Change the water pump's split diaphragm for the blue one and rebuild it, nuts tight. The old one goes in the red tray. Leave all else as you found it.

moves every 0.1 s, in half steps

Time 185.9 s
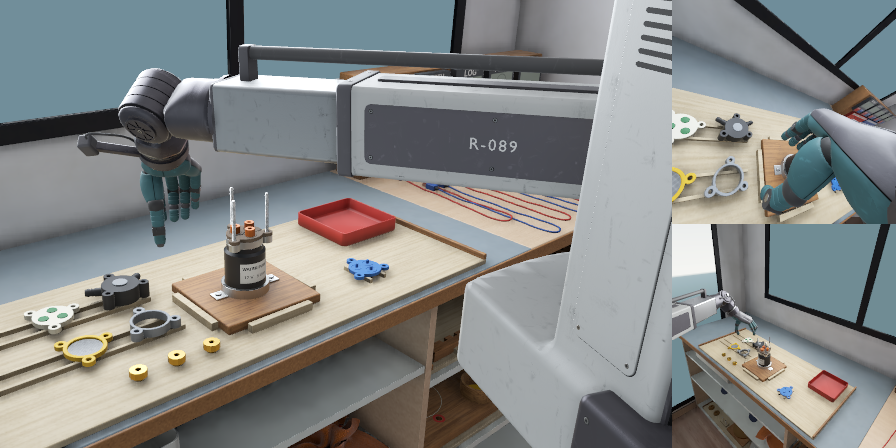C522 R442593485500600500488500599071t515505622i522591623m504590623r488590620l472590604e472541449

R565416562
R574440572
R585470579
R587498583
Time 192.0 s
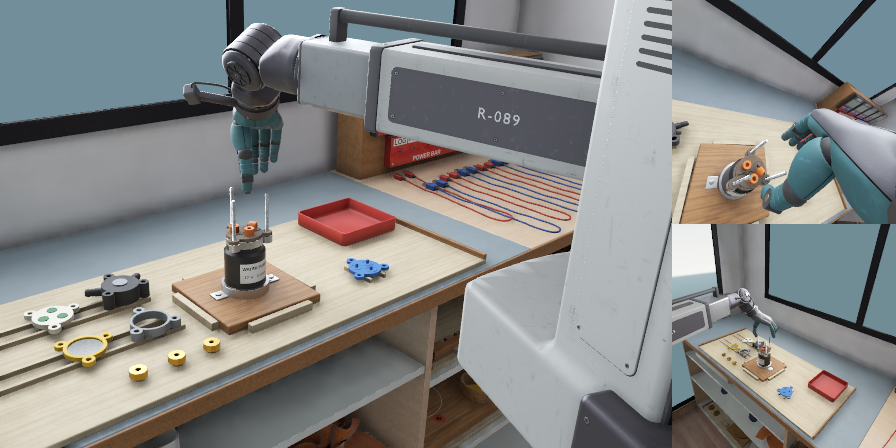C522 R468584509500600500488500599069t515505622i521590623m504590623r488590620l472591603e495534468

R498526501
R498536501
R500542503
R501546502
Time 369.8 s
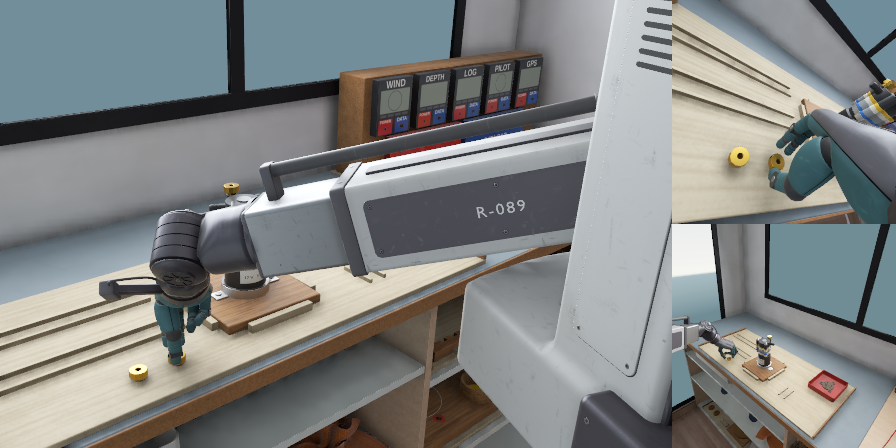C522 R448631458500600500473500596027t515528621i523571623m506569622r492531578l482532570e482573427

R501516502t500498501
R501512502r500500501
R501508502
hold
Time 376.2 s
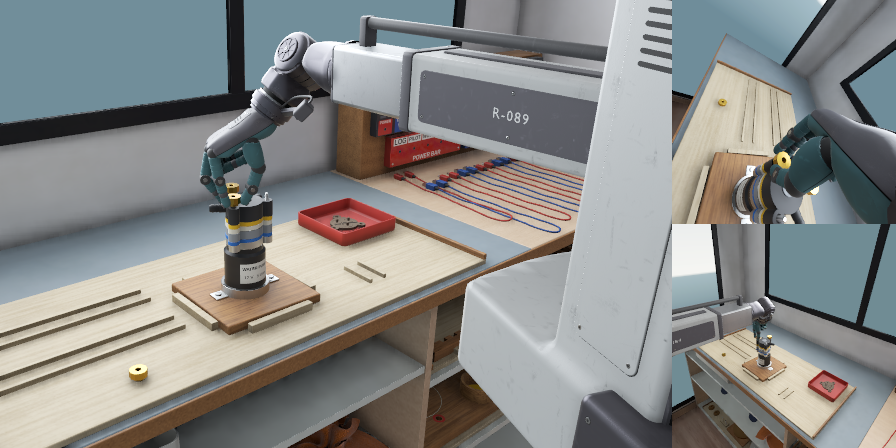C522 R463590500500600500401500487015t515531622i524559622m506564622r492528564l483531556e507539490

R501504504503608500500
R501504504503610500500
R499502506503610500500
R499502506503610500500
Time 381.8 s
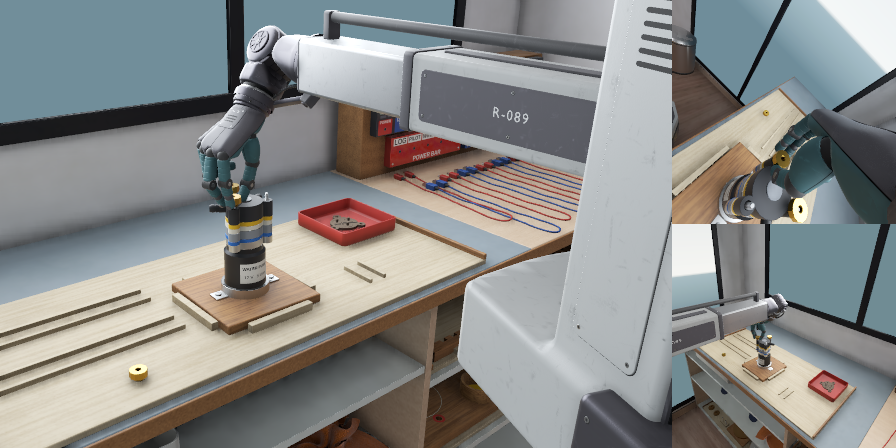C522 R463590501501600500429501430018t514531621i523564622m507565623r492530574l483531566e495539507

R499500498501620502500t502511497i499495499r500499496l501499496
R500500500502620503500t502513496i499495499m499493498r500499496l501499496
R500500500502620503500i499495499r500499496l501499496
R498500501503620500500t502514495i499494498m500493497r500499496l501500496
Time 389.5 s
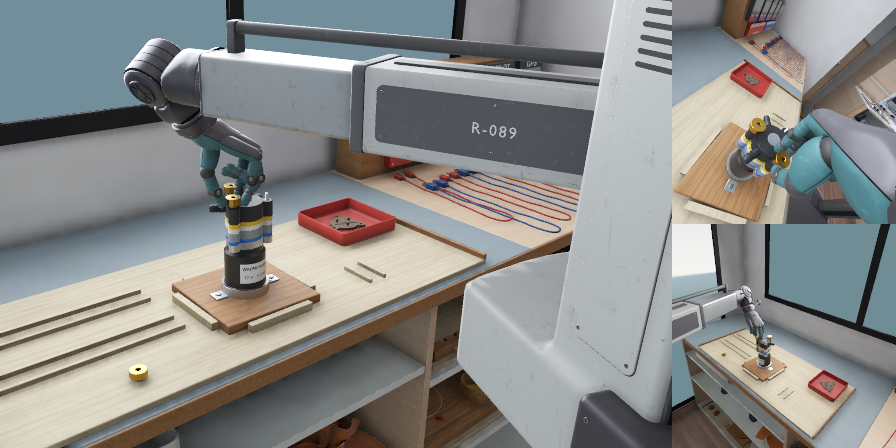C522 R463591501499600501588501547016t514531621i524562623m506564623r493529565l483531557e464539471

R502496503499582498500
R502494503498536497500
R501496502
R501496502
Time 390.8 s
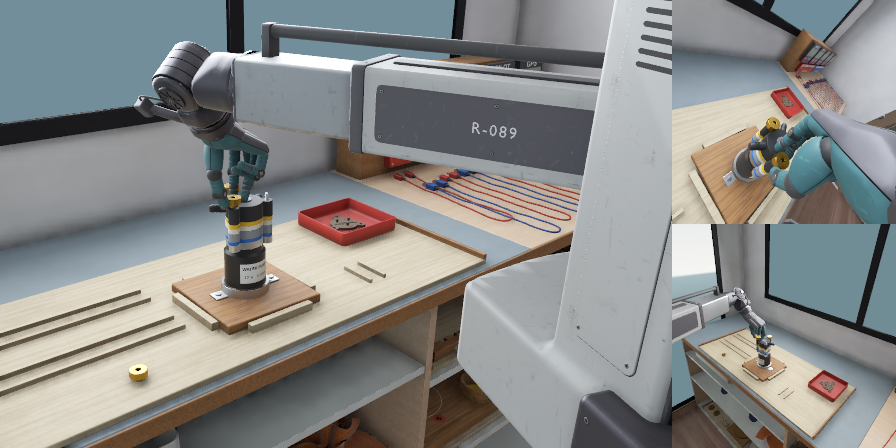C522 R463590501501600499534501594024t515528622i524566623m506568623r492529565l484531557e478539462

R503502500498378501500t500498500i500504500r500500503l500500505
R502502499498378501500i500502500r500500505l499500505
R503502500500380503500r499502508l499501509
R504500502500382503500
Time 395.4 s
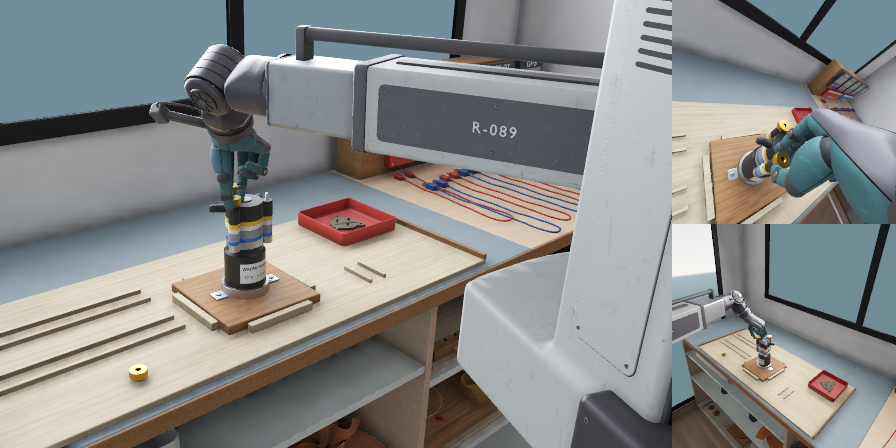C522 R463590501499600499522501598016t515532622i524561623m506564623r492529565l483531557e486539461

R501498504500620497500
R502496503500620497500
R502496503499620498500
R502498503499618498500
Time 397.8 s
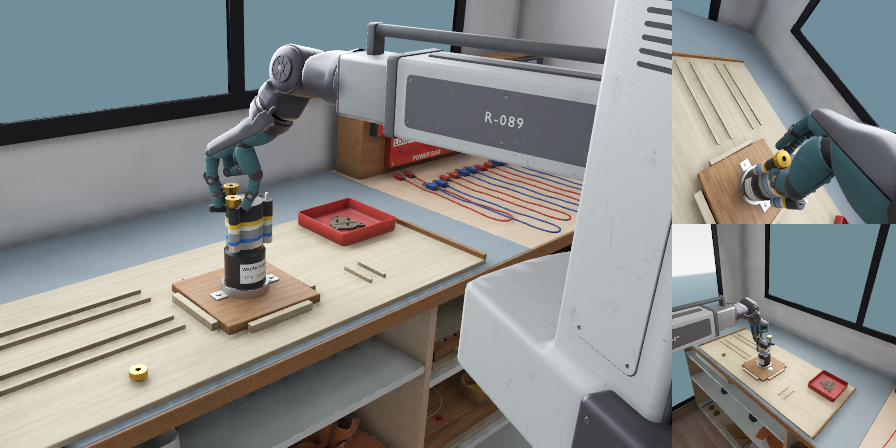C522 R463590500501600500405501530028t514526622i524569623m506569623r491531575l481532568e508539476

R502498503497378502500r500501503
R502498503497378502500l501501502
R504498505497376502500r500500502
R502498506496376501500
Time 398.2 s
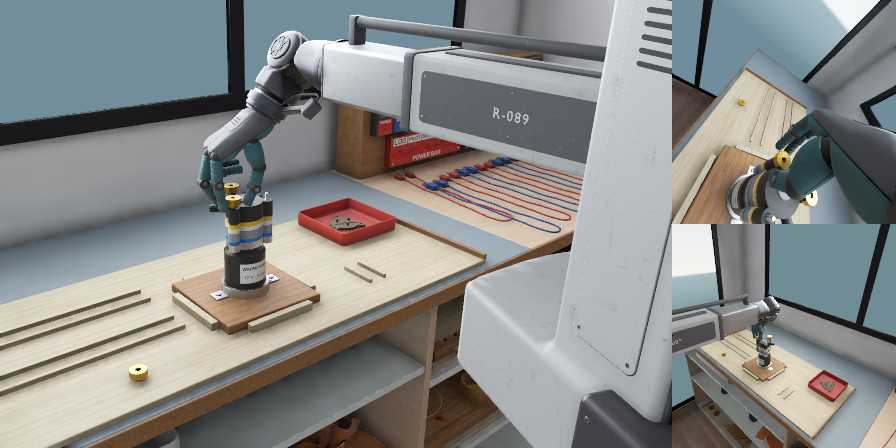C522 R464590500500600502416501445028t514526622i524569623m506569623r492531578l482532570e503539497

R502498506496378498500
R501498504496378498500
R501498504496378498500
R501498504496408498500
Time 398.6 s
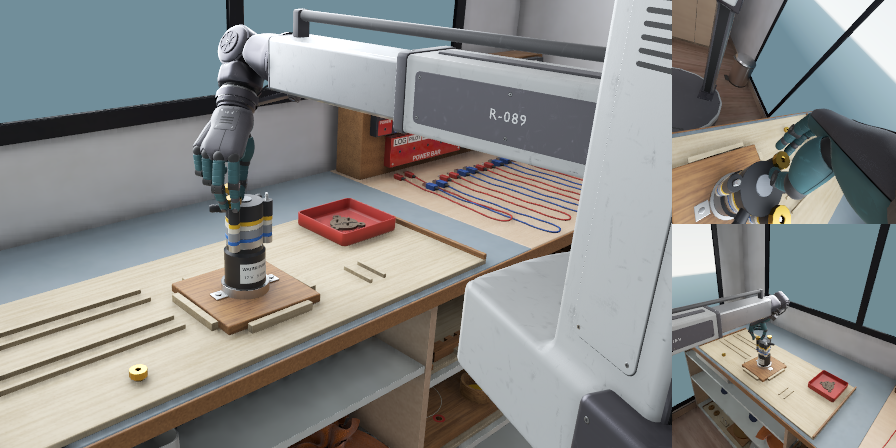C522 R463590501500600501487501401026t515528622i524569623m506569623r491531578l482533570e484539511

R501498504497456500500t500498500
hold
hold
hold
hold
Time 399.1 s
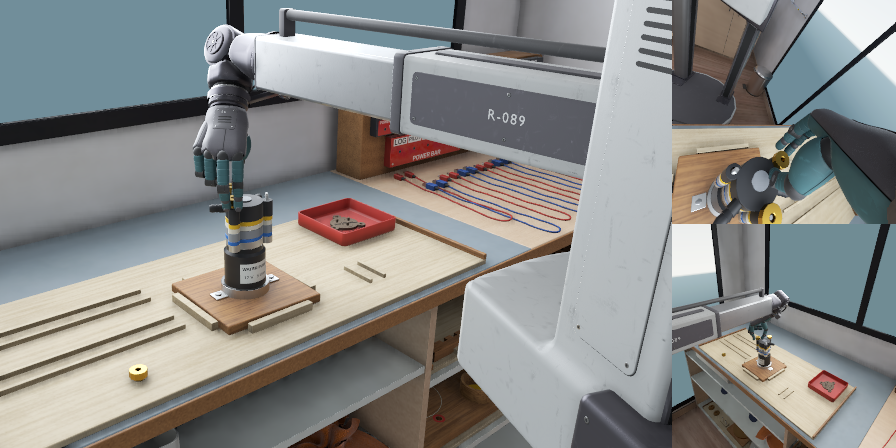C522 R464590501500600500498500400027t515527622i524569623m506569623r491531579l482533570e478539512

Ri500498500m500499500
Rt500503501i500495500m500496500
R501500502500502500500t500504501i500494500m500495500
Rt500504500i500495499m500495500
R501500502500504500500i500498500m500499500
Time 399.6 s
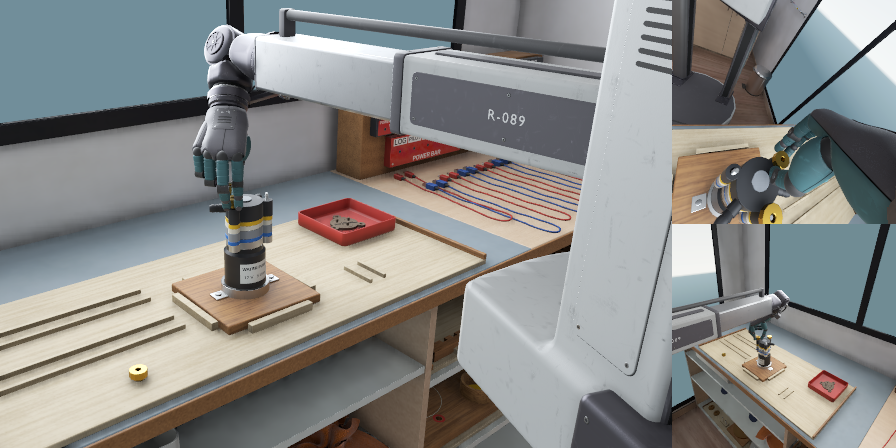C522 R463590501500600500497500400020t515530622i524563623m506566623r491531579l482533570e479539512

R501500502500506500500t501506498i499497500m500497499r500500498
R501498502500506500500t501511496i499494499m500494497r500499496l501499497
R501498502500510500500t502515495i499492498m500492497l501499496
R503498500500522500500r500499496l502499496
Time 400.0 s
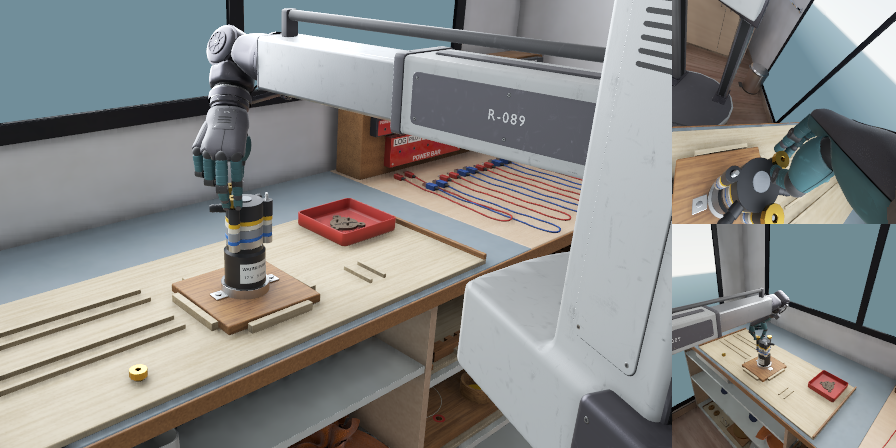C522 R463590501500600500492500400017t515531622i524562623m506564623r491531576l482532568e480539511

R503500500500558500500t502515495i498492498m500492497r500499496l502499496
R503500500501596502500r500499496l501499496
R502500499501616502500r500499496l501499496
R502500499501620502500t502514495m499492497r500499496l501499496
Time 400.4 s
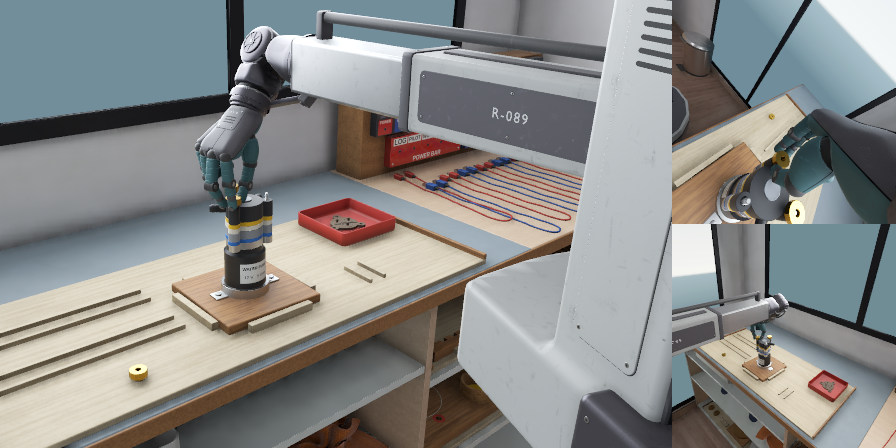C522 R463590500501600500437501422016t515532622i524562623m507564623r492529572l484531563e494539506

R500500500501620502500r500499496l501500497
R500500500501620502500
R498500501501622502500r500499496l500500498
R498500501504620502500
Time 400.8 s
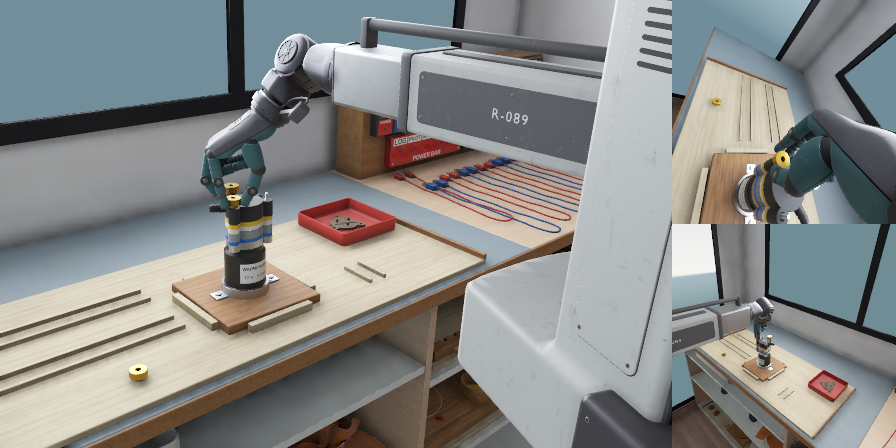C522 R463590500501600499400501498016t515531622i523562623m506564622r492528569l484530559e507539488

R498500501504618502500t502515495m500493498r500500496l500501498
R500500503504616502500
R500498503503616500500
R500498503503614500500r500500497
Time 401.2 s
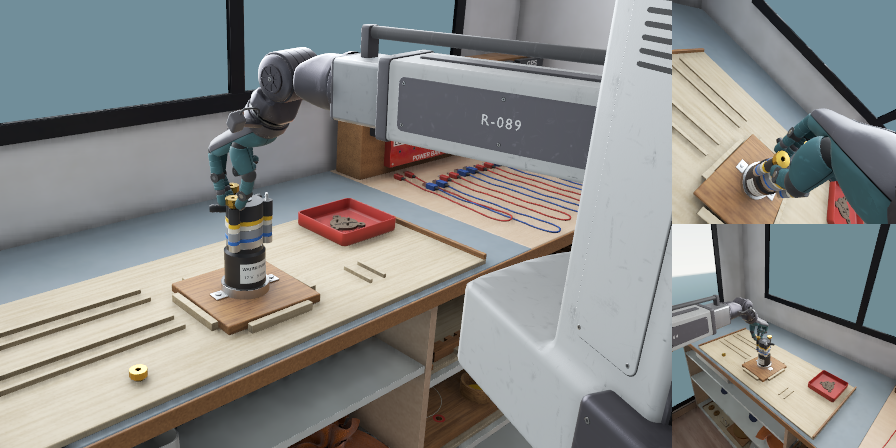C522 R463590500500600498432501574016t515531622i523562623m506564623r492528566l483531557e504539468

R498498504504616499500
R499498506504618499500
R499496506504620499500
R501496504502622499500
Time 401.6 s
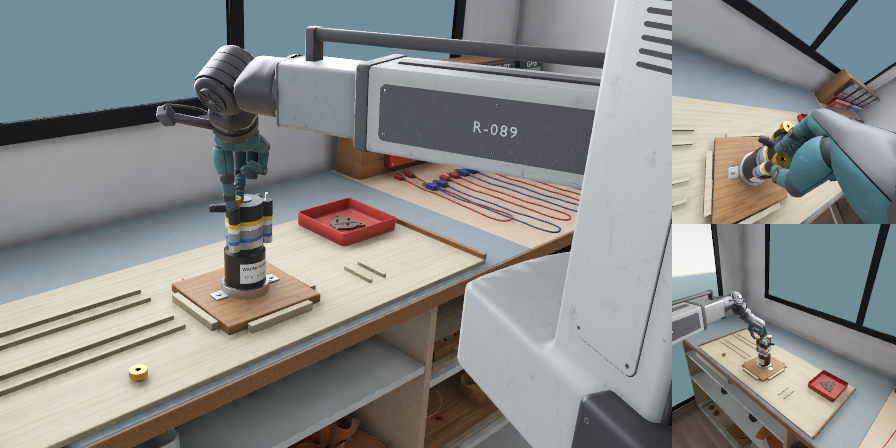C522 R463591500499600499511501599016t514531622i523562623m506564623r492528564l483531556e486539461

R501496504502622499500
R501496504502622499500
R501496504500620497500
R502496503499616498500
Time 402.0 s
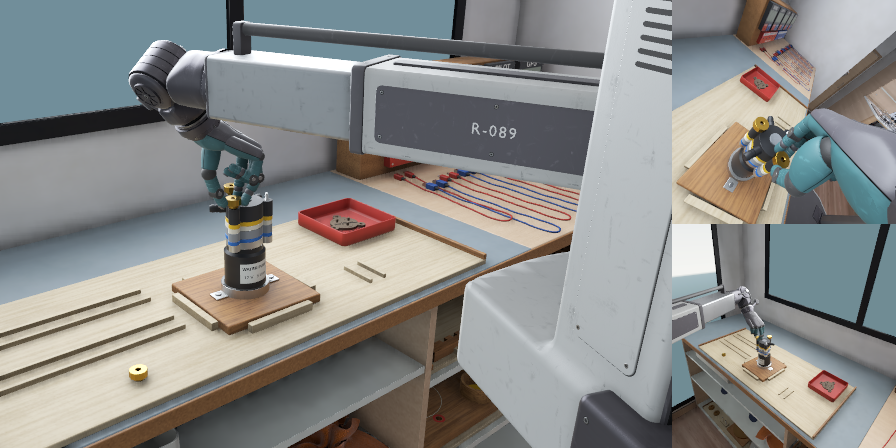C522 R463591501499600500583501556016t514531622i523562623m506564623r492528564l483531556e464539471

R501496502499582498500
R501494502499534498500
R501496502499508498500
R501496502
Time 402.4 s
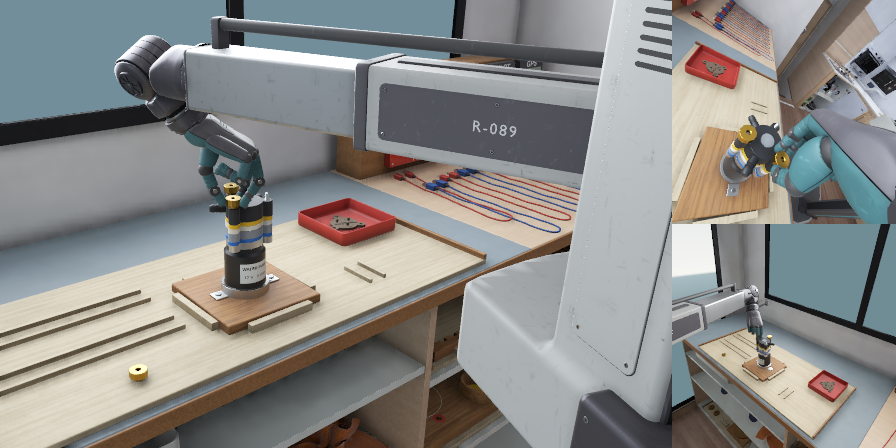C522 R463591501500600500598500522016t514532622i524562623m506564623r492528564l483531556e458540479

Rt503512496i499493498m500493497
R501496502500496500500t501505499i500497500m500497499r500500499
R501496502500488500500t500499500i500501500m500501500r500500501
R501496502500452500500r499500500
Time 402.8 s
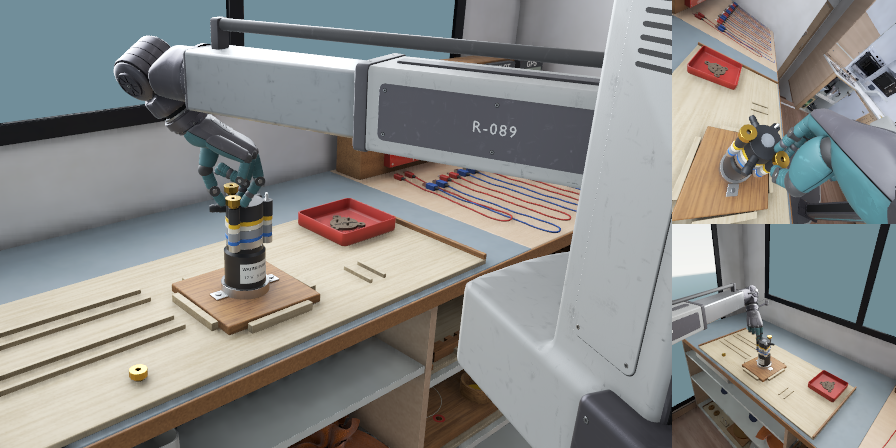C522 R463590501500600500597500526018t514531622i524563623m506565623r492528565l483531556e459539478

R501498502498410501500t500499500m500501500r500500499
R500500500499386498500i500501500r500500499
R500500500500378500500t500498500i500503500m500502500
R502500499500378500500t499496500i500504500m500504500
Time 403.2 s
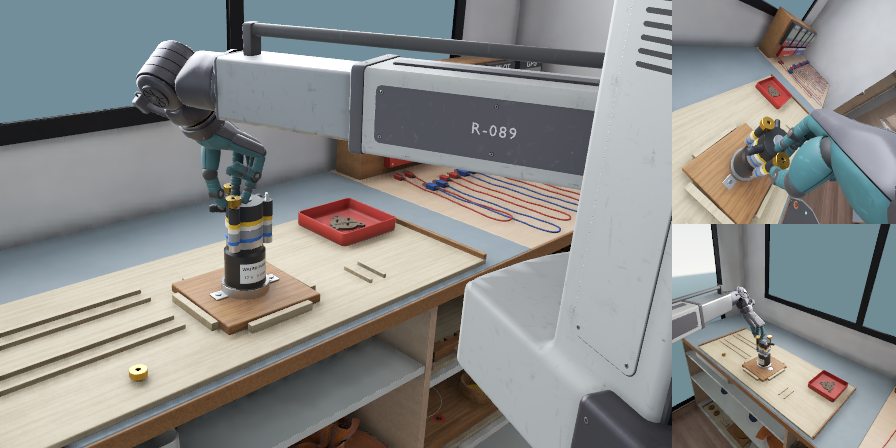C522 R462590501500600499554501584021t515529622i524564623m506567624r492528565l483531556e473539465

R503500500500378500500t499496499
R503502500500378500500t500498500i500502500r500500503l500500502
R503502498498378501500m500500499l500499506
R504502499500378503500i500501499r500500503
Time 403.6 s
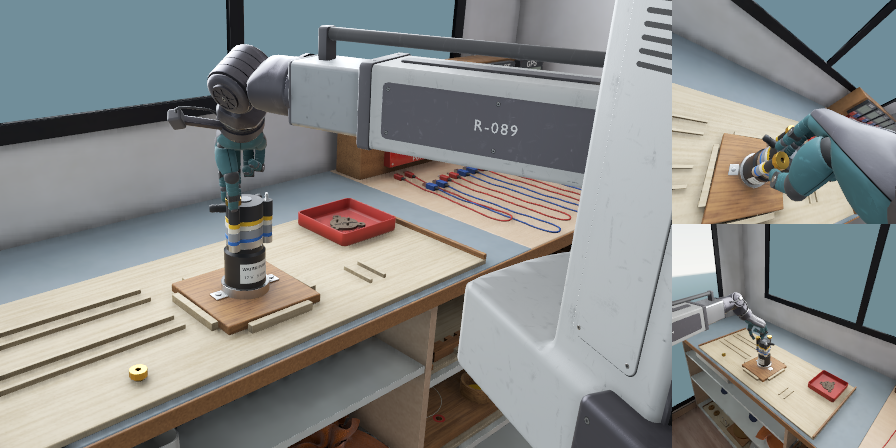C522 R463590500502600499469501595027t514526622i524567624m506569623r492528567l483531558e495539462

R504500502500380503500i500501499r500500503l500499505
R504500502498384504500r499500503l499501507
R502500503497384502500i500501500r499501503
R502500503497382502500r500501503l500501505
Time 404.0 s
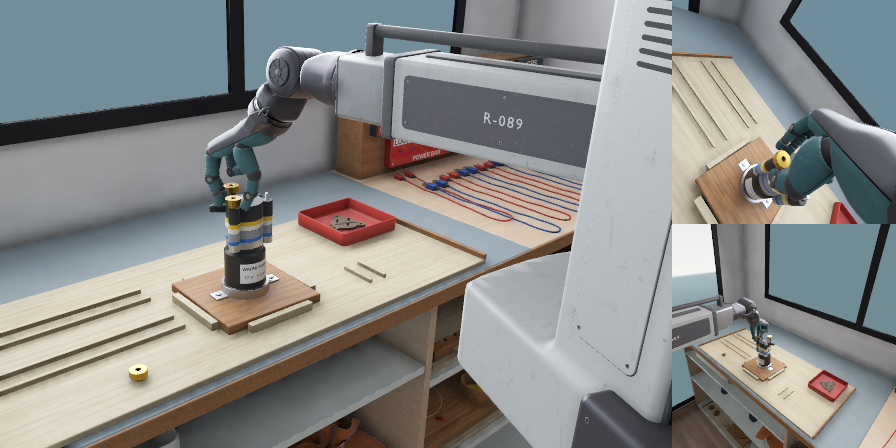C522 R463590500502600500408501539028t514526622i524568623m506569622r492529572l482531565e508539476

R502498503497380502500r500501503l500502505
R502498503497378502500r500501503l500501502
R502498503496378501500l500501502
R504498505496378501500r500501502l500501502
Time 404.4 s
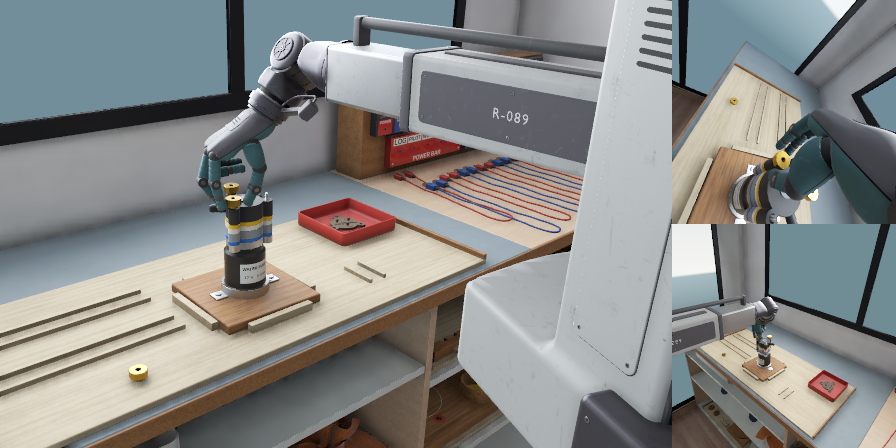C522 R463590500501600501411501455028t514526622i524569623m506569622r492530576l482532569e503539497

R504498505496378501500
R501498504496376498500
R501498504496376498500
R501498504496408498500
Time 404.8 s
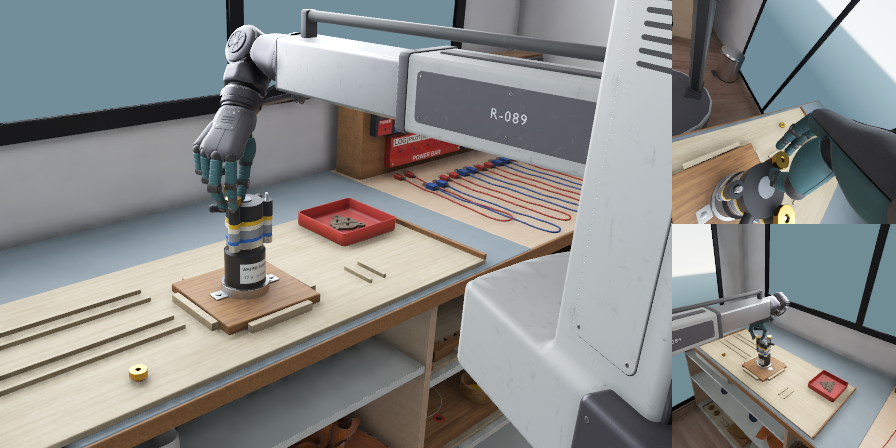C522 R464590500499600501479501402026t515527622i524569623m506569622r492531578l481533570e484539511

R501498504496456498500t500499500
Rt500498500
R501500502
Rt500499500i500501500m501501500
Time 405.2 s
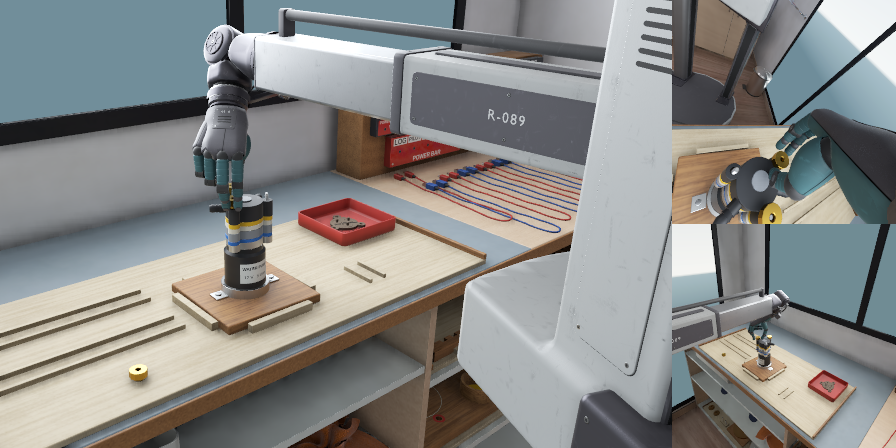C522 R463590501500600500498500400027t515527622i524569623m506569622r492531578l481533570e478539512

Rt500503500i500497500m501497500
Rt500504500i500496500m500496500
R502500503500502500500
R504500502500504500500t500504500i500496500m500496500
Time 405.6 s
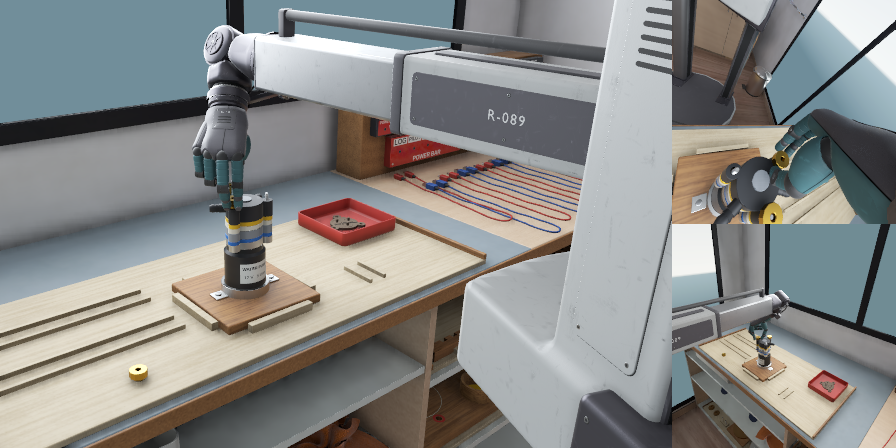C522 R464590501500600500497500400021t515530622i524565623m506566623r492531578l481533570e478539512

R503498500500504500500t500499500i500496500m500496500
R501498502500506500500t501502499i500499500m500499500l501500500
R501500502500510500500t501509497i499498499m500497498r500500497l501499498
R501500502500514500500t502515495i499496498m500495497r500499496l502499496
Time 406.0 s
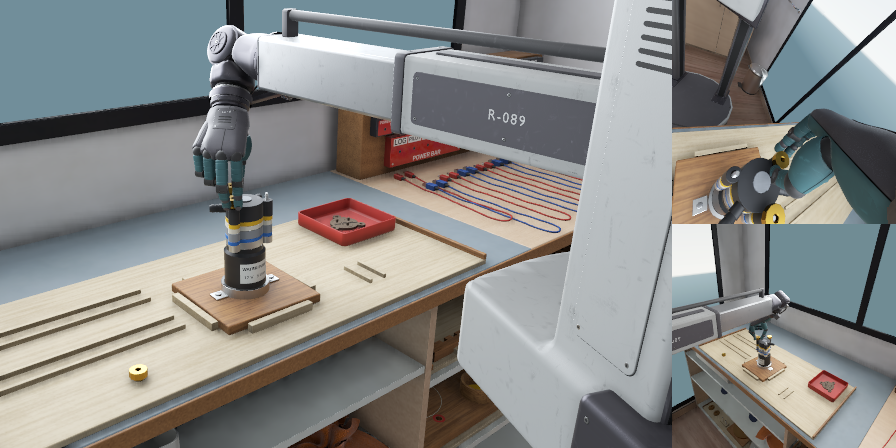C522 R464590501500600500491500400018t515531621i523563623m506565622r492531577l482532569e480539512

R501500502501542502500i499495498m500494497r500499496
R502500499501582502500t501509498i500497500m500495499r500499496l502499496
R500500497501610502500t500507498r500499496l501499496
R502500499501618502500t500509497i499496499m499494498r500499496l501499496
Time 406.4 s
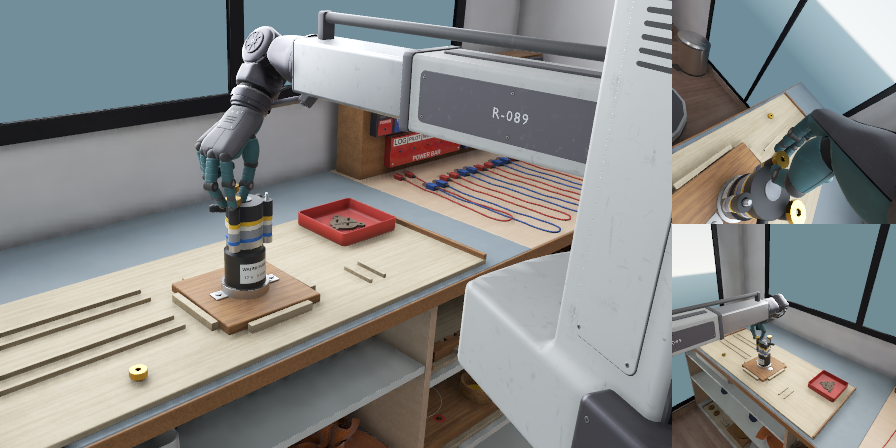C522 R464590500501600500435501424017t515532621i524563623m507565623r492529572l483531564e493539508

R500500500501620502500t501511496i499495498r500499496l501499496
R500500500501620502500t502513495m499493497r500499496l501500496
R498500501501620502500t502513496r500499496
R498500501504620502500i499495499r500499496
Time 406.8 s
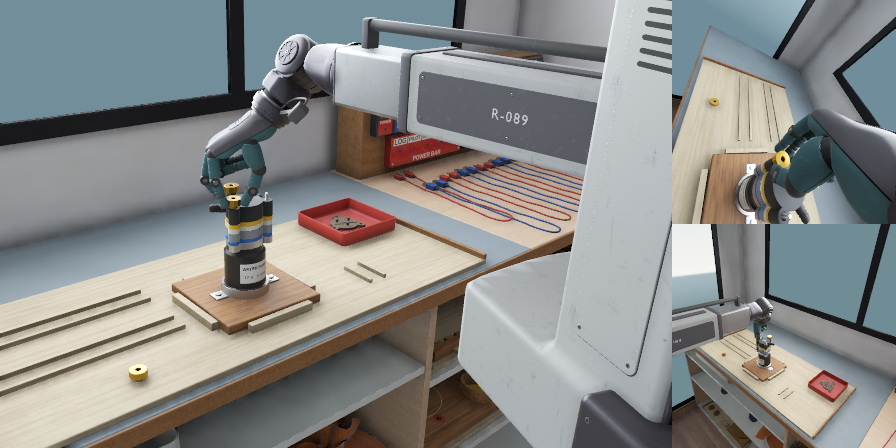C522 R463590500501600499400501500016t515532621i524562622m506564622r492528568l484530559e507539490

R498500501504618502500m500493498r500500496l500500498
R500500503504616502500
R498498504503614500500
R498498504504614499500r499500497l500501499
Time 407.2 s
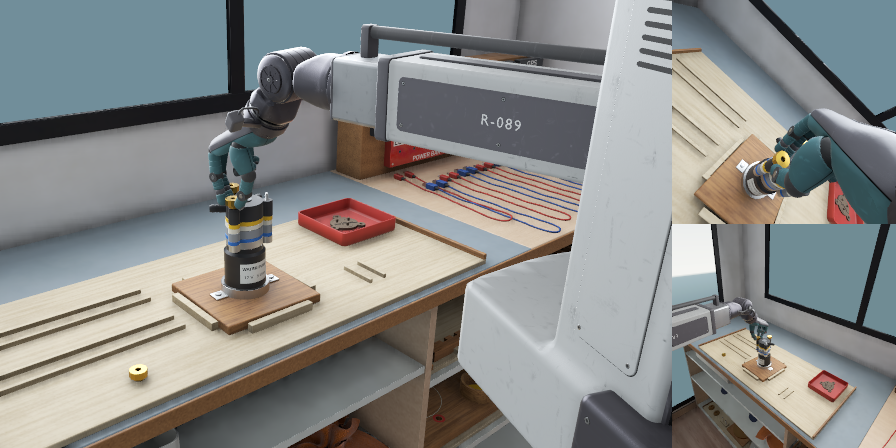C522 R463590500500600498434501575016t515532621i523562622m506564623r492528565l483530557e505539470

R498498504504616499500
R499498506504620499500
R499498506503620498500
R499496506502620499500
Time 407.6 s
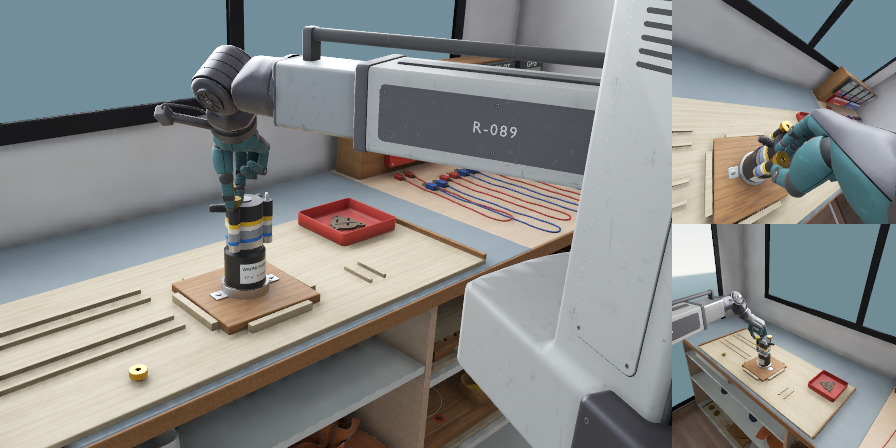C522 R463591500499600499513501599016t515532621i523562622m506564623r492528564l483531556e488539461

R502496506502620499500
R501496504500620497500
R501496504500620497500
R502496503500622497500t502514496m500492497r500501499l501500501
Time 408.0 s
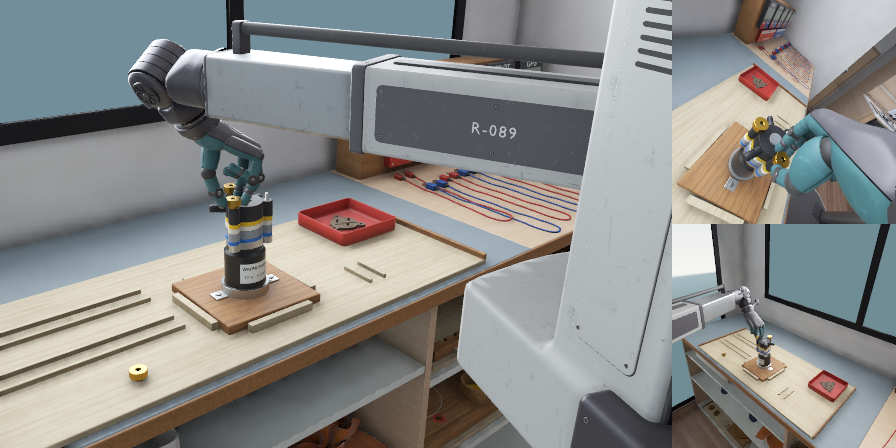C522 R463591501498600501584501554016t515532621i523562622m506565623r492528564l483531556e466539469

R502496503499598496500
R502496503498552497500
hold
Rt502511496i500496499
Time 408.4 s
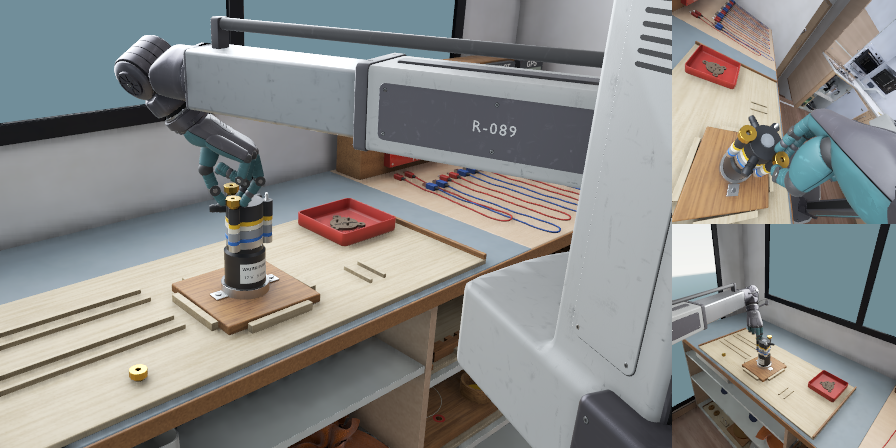C522 R463590501499600500597500522016t514532622i523562622m506565623r492529564l483531556e458539479

Rt501509497i500497500m499493498
R501496502499498498500t501505499i500498500m500496499
R501496502500494500500t500501500i499500500m500499500r500500499l500500501
R501498502500470500500t500500499i499500500m500501500r500499500l500500499
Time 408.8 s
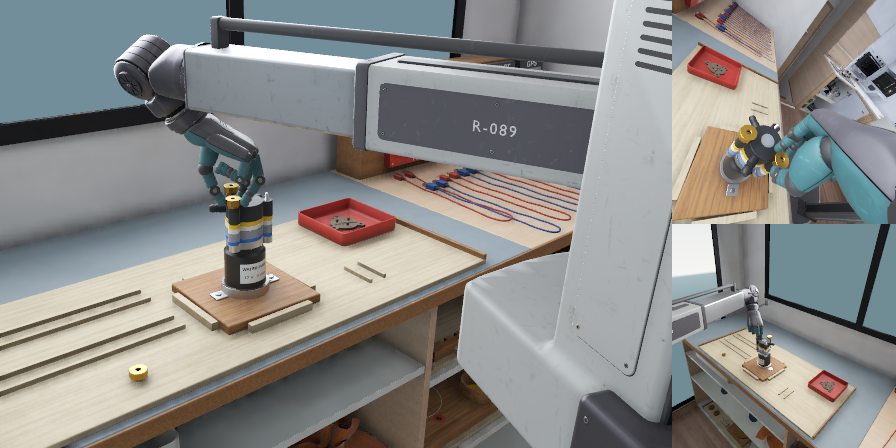C522 R463590501500600500596500527018t514531622i524563623m506565623r492529564l483531556e458539479

R500498500500426500500t500500499i500501500r499500500l501500500
R500500500500394500500t500500499m500501499r500501500l501500500
R502500499500380500500t500499500i500502499m500501499r500501500
R502500499500378500500t499497500i500503499m500503499
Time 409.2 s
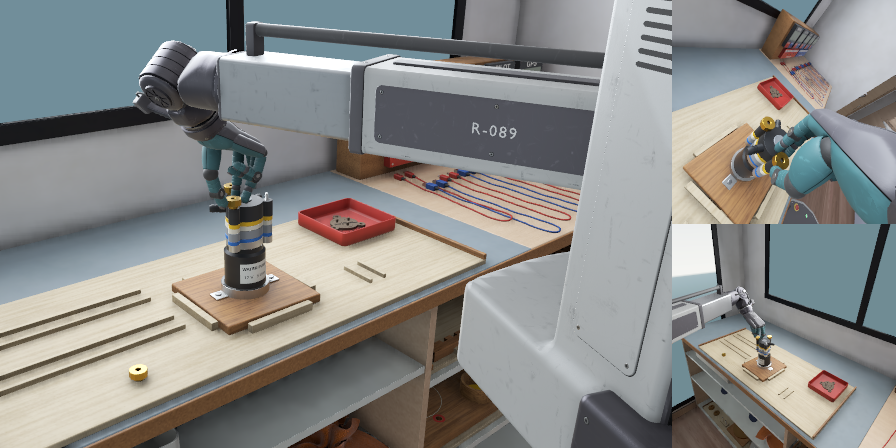C522 R463590501500600499552501585021t515529622i524564623m506567623r492529565l483531556e471539466

R502500499500378500500
R503500500500378500500i500501500m500502500
R503502500498378501500t500498500i500501500r500500503l500500502
R503502500498378501500t501499500r499501506l499500508
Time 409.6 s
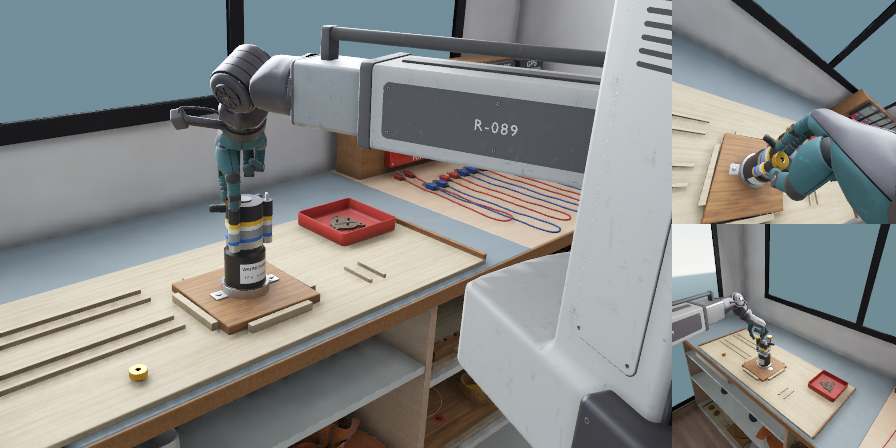C522 R463590500501600499467501594026t514527622i524566622m506569622r492529566l483531557e493539462

R503500500500380503500i500502500l499500506
R504500502500382503500r499501506l499501509
R504500502498384504500r500502504l500501505
R502500503497382502500r500501503l500501504
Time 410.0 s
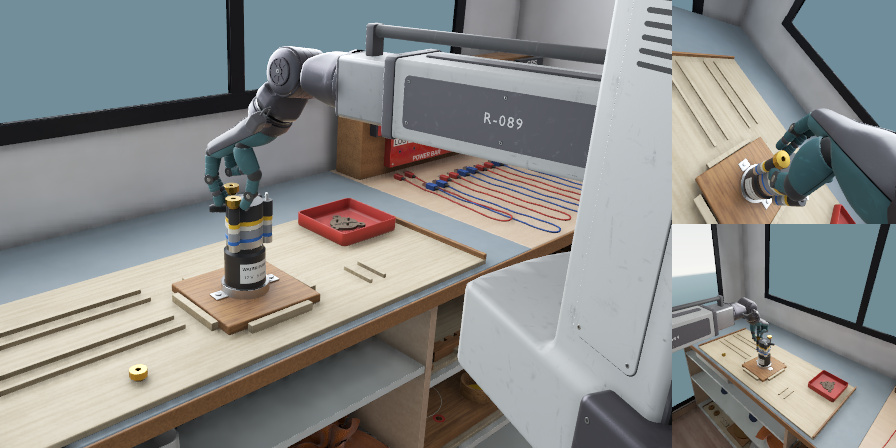C522 R463590500501600500407501538027t515526622i524568622m506569622r491531574l482532566e507539474

R502498503497380502500r500501503l500501502
R502498503497378502500r500500503l500501502
R502498503497378502500r500500502l500501502
R504498505496378501500r500500502l500500504
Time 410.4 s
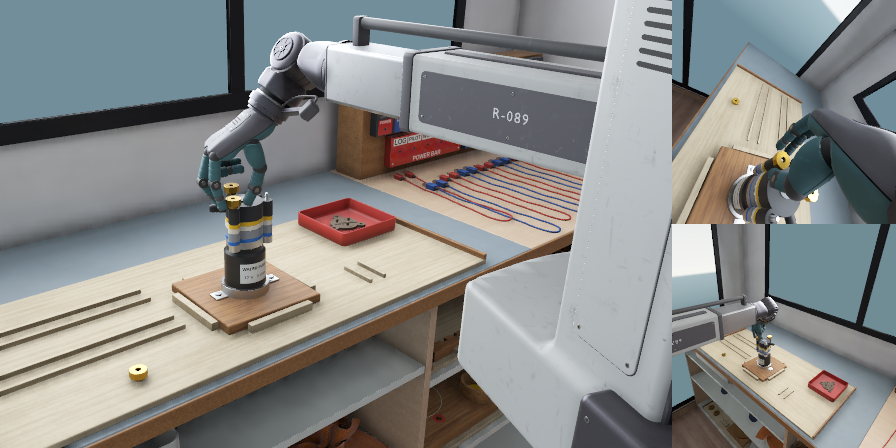C522 R463590500500600502412501453027t515526622i524568622m506569622r491531577l482533568e504539495

R502498506494378499500
R502498506496378498500
R501498504496376498500
R500496503496392498500i500501501
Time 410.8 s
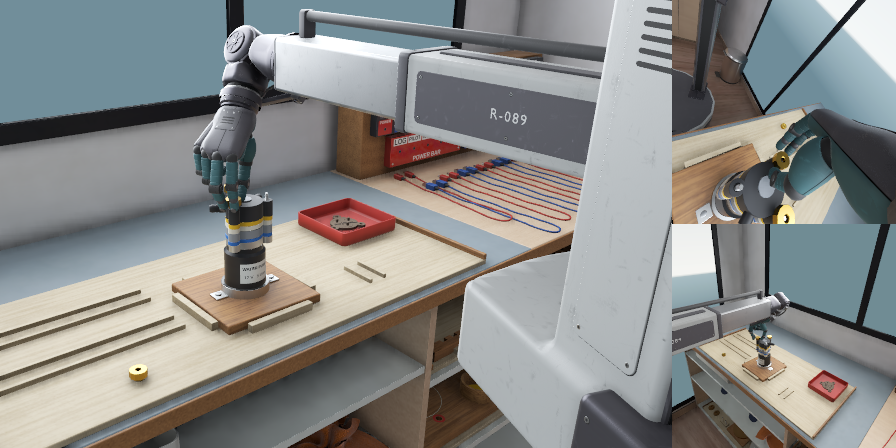C522 R464590501499600501480501402026t516528621i524568622m506569622r491531578l482532570e486539510

R500496503496438498500
R501498502
hold
hold
R501500502500500500500t500501500i500495499m500499500
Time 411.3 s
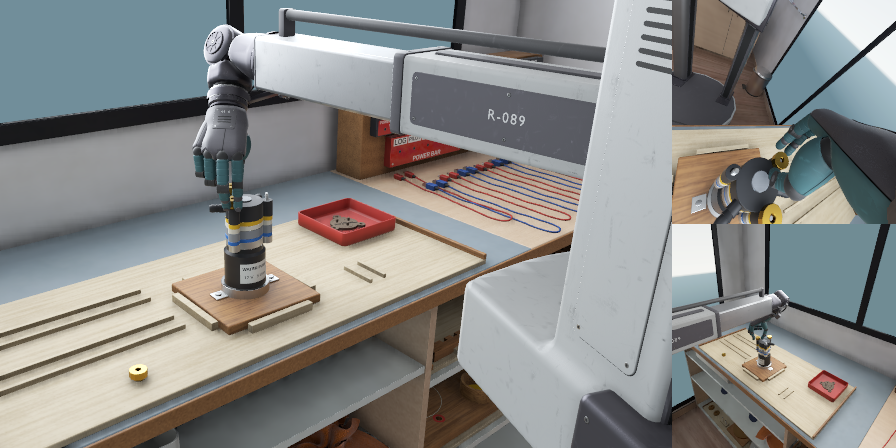C522 R464590501500600500497500400027t515527622i524569623m506569622r491531578l482532570e478539512

Rt500504500i500493499m500496500
R502500503500502500500
R502500503500504500500t500504500i500497500m500496500
R501500502500506500500t500503500i500498500m500498500
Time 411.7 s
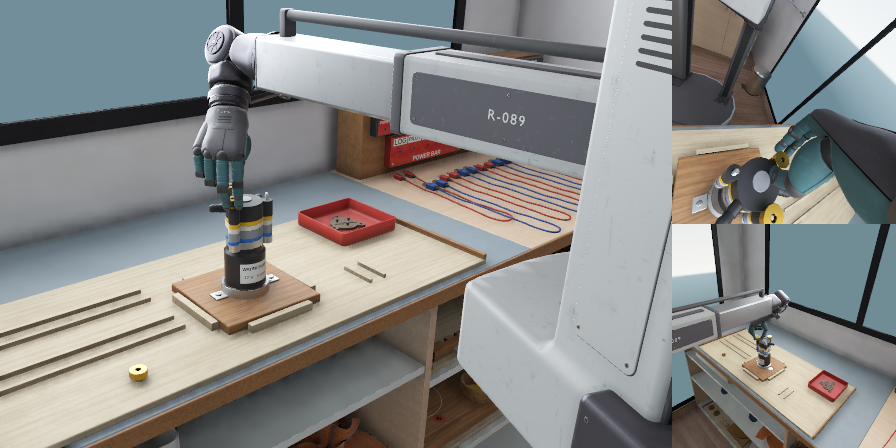C522 R464590501500600500496500400019t515530622i524563623m506566623r491531578l482532570e479539512

R501500502500508500500t500499500i500502500m501500500
R501500502500510500500t501507498i499499500m500497499r500499498l501500499
R501500502500520500500t502515494i499494498m500492497r500499496l501499496
R503500500500554500500t502520493i499490498m499489496l502499496
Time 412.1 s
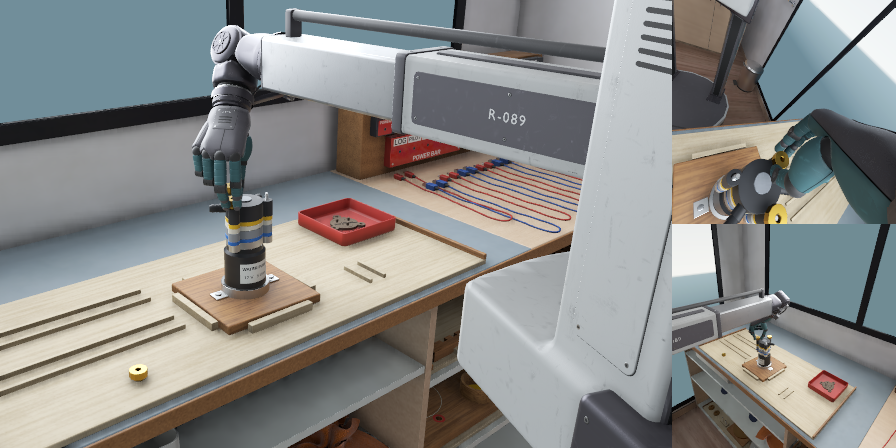C522 R463590501501600500482500402017t515532621i524563623m506565622r491531576l482532568e481539512

R503500500501590502500r500499496l502499496
R502500499501608502500r500499496l502500496
R502500499501612502500i498491497m500490496r500499496l501499496
R499500498501612502500r500499496l501499496
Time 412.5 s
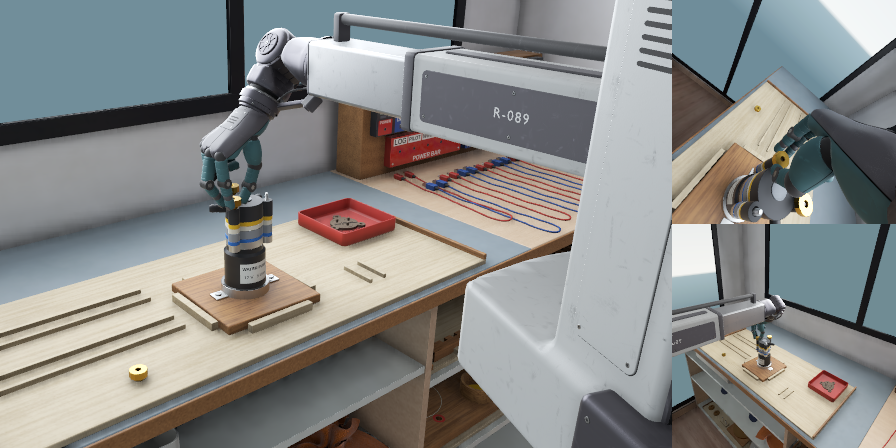C522 R464590500501600500419501442016t515532621i524562622m506564622r492530572l484531563e498539504

R500500500502612503500r500499496l501499496
R500500500502612503500
R498500501503612500500t503519493i498492498r500499496l500500498
R498500501503612500500
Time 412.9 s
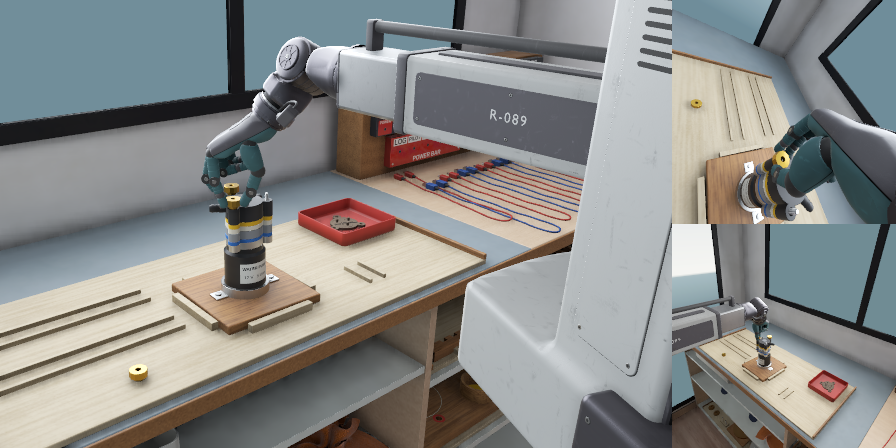C522 R463590500501600499402501519016t514532621i524562622m506564622r492528569l484530559e508539485

R500500503504612502500r500499496l500501499
R500500503504612502500
R498498504503612500500
R499498506503612500500t506519493r500500497l500501499
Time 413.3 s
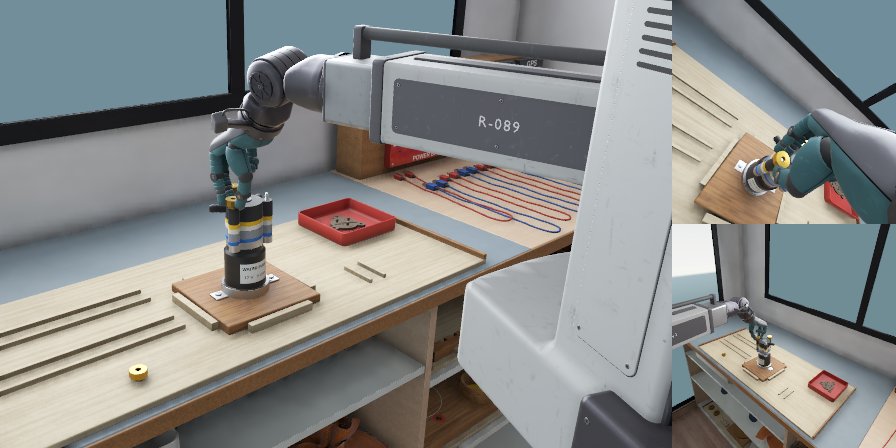C522 R463590500500600499446501584016t511532621i524562622m507565622r492528566l483531558e503539467

R500498507503614500500
R499498506503614500500t509520493r500501498
R499496506503614500500t508516494i499494499m499491497r500501498
R502496506502614499500t509519493i498494499m499490497
